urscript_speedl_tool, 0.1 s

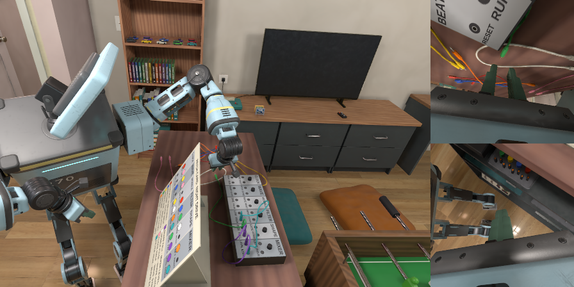R -377 721 613, 33 85 41, 78 1 -63, 0. L 54 722 896, -18 86 47, -93 1 -37, 20. Base. Camera 781, 4 55 83, 100 -7 0

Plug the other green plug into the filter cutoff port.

speedl(in_tool([0.000, 0.000, 0.000, 0.00, 0.00, 0.00]), a=5) # right
rq_move(254) # right
speedl(in_tool([-0.008, 0.002, 0.018, 0.23, 0.56, 0.36]), a=5) # left
rq_move(208) # left
set_base([0.000, 0.000, 0.00])
